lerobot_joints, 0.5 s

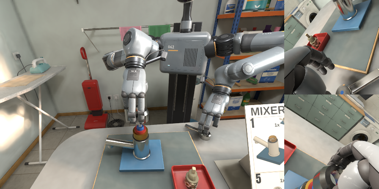R joints 67 44 -48 98 52 -81 47, 668 -66 209, 1 0 -100, 97 23 1, 50, tips 17 14 123, 27 80 124, 6 80 124, -13 42 57. L joints 70 86 -75 125 -118 49 -129, 485 153 69, 2 0 -100, -96 29 -2, 77, tips 17 0 124, 28 -93 125, 6 -94 124, -13 -40 66. Torso joints 634. Base. Camera 985 70 453, -82 -33 -46, -35 94 -4
{"right_j1.pos": 67.2, "right_j2.pos": 43.7, "right_j3.pos": -48.2, "right_j4.pos": 97.9, "right_j5.pos": 52.3, "right_j6.pos": -81.3, "right_j7.pos": 47.0, "right_grip.pos": 52, "right_thumb_x.pos": 16.7, "right_thumb_y.pos": 13.5, "right_thumb_z.pos": 123.3, "right_index_x.pos": 26.6, "right_index_y.pos": 80.3, "right_index_z.pos": 124.4, "right_middle_x.pos": 5.6, "right_middle_y.pos": 79.8, "right_middle_z.pos": 124.4, "right_ring_x.pos": -13.5, "right_ring_y.pos": 42.2, "right_ring_z.pos": 56.7, "left_j1.pos": 69.5, "left_j2.pos": 85.9, "left_j3.pos": -75.1, "left_j4.pos": 125.1, "left_j5.pos": -118.1, "left_j6.pos": 48.8, "left_j7.pos": -128.6, "left_grip.pos": 80, "left_thumb_x.pos": 16.9, "left_thumb_y.pos": 0.2, "left_thumb_z.pos": 123.8, "left_index_x.pos": 27.8, "left_index_y.pos": -93.2, "left_index_z.pos": 124.7, "left_middle_x.pos": 5.6, "left_middle_y.pos": -93.9, "left_middle_z.pos": 124.2, "left_ring_x.pos": -13.1, "left_ring_y.pos": -39.8, "left_ring_z.pos": 66.3, "t1.pos": 634.2, "forward.pos": 0.0, "left.pos": 0.0, "turn_left.pos": 0.0}

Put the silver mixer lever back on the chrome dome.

{"right_j1.pos": 66.7, "right_j2.pos": 43.5, "right_j3.pos": -48.5, "right_j4.pos": 97.8, "right_j5.pos": 51.8, "right_j6.pos": -80.7, "right_j7.pos": 47.0, "right_grip.pos": 37, "right_thumb_x.pos": 17.9, "right_thumb_y.pos": 32.4, "right_thumb_z.pos": 120.3, "right_index_x.pos": 25.7, "right_index_y.pos": 70.9, "right_index_z.pos": 123.3, "right_middle_x.pos": 5.6, "right_middle_y.pos": 69.3, "right_middle_z.pos": 122.3, "right_ring_x.pos": -13.3, "right_ring_y.pos": 41.5, "right_ring_z.pos": 57.5, "left_j1.pos": 68.1, "left_j2.pos": 85.4, "left_j3.pos": -75.6, "left_j4.pos": 124.9, "left_j5.pos": -120.3, "left_j6.pos": 48.0, "left_j7.pos": -127.5, "left_grip.pos": 68, "left_thumb_x.pos": 16.9, "left_thumb_y.pos": -7.3, "left_thumb_z.pos": 123.8, "left_index_x.pos": 26.8, "left_index_y.pos": -84.7, "left_index_z.pos": 124.7, "left_middle_x.pos": 5.6, "left_middle_y.pos": -84.8, "left_middle_z.pos": 124.2, "left_ring_x.pos": -13.3, "left_ring_y.pos": -39.8, "left_ring_z.pos": 66.2, "t1.pos": 634.1, "forward.pos": 0.0, "left.pos": 0.0, "turn_left.pos": 0.0}
